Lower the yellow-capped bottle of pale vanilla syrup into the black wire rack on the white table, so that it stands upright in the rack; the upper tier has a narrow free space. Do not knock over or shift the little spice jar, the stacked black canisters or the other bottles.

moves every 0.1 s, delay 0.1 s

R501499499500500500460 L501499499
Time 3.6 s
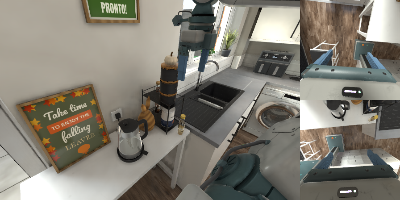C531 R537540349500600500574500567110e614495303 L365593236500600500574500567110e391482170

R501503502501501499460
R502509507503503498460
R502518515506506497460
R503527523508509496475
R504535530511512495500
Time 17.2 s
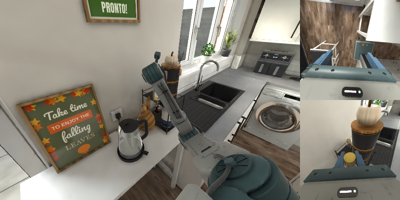C531 R513569417515543589599499484031e552621353 L365593236500600500574500567110e392482169

hold
hold
hold
R496494502
R492490507501501501500
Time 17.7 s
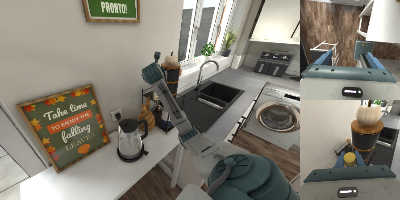C531 R512569418515543589599499484031e551621353 L365593236500600500574500567110e392482169

R485485515501503501500
R480485522501506501500
R477486530500509500500
R477490535500512500500
R481494539500514500500
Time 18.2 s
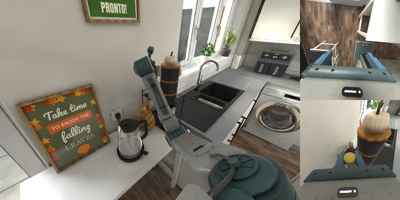C531 R505564428523542588597500475031e530618354 L365593236500600500574500567110e392482169

R487498542501516500500
R496501544501517500500
R503503544500518500500
R511505544500519500500
R516507543500519500500
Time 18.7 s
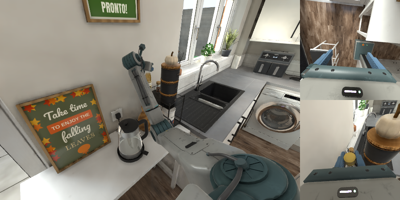C531 R503565447544542579587500451031e515609356 L365593236500600500574500567110e392482169

R520509542500518500500
R523513539500517500500
R522521533500515500500
R520529526501512500500
R514534516501508501500
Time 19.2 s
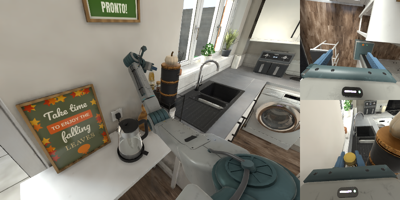C532 R511573463562542566573500432031e513599360 L365593236500600500574500567110e392482168

R509535508
R505530502500502500500
R503522500500501500500
R501514499
R501509498
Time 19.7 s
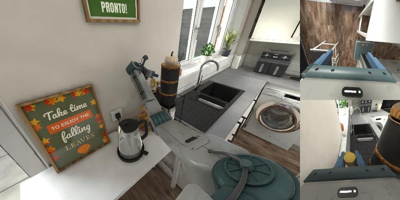C532 R513584466564542564571500429031e515602359 L365593236500600500574500567110e392482168

hold
R501501498
R501499498
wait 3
R501499499500500500533
hold
hold
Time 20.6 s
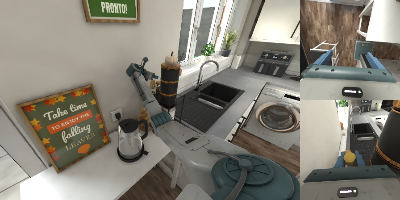C531 R513587466564542564571501429031e516603359 L365593236500600500574500567110e392482169

hold
hold
hold
R499496497
R495492493499500500500
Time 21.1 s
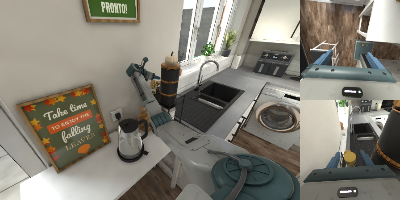C531 R513587466564542564571501429064e516603359 L365593236500600500574500567110e392482169

R490487487
R484482482
R479476476500500499500
R473472471
R471469466
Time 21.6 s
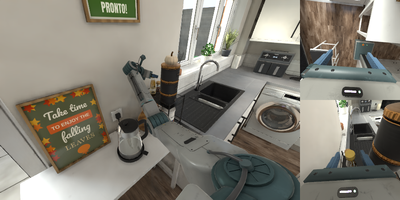C532 R508582461564543564571500429064e512603358 L365593236500600500574500567110e392482169

R469469464
R472470464
R476474467
R481478472
R486483478
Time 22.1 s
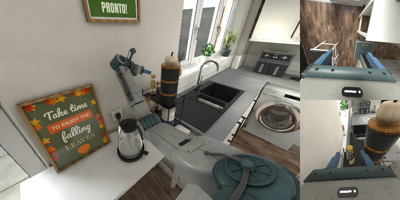C531 R495570447564542564571499429064e501602354 L365593236500600500574500567110e392482169

R491489484
hold
hold
hold
hold
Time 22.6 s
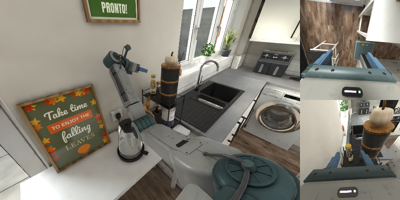C531 R491565441564542564571499429064e497602351 L365593236500600500574500567110e392482169

hold
hold
R502499500
hold
hold
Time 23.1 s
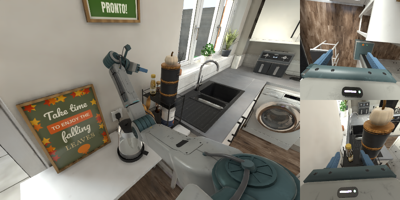C531 R491565441565542564571499429064e497602351 L365593236500600500574500567110e392482169

hold
hold
hold
hold
hold
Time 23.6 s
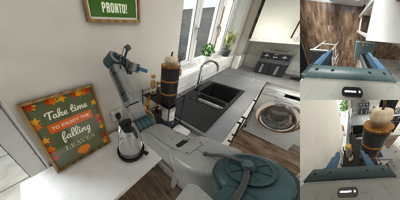C531 R491566441565542564571499429064e497602351 L365593236500600500574500567110e392482169

done
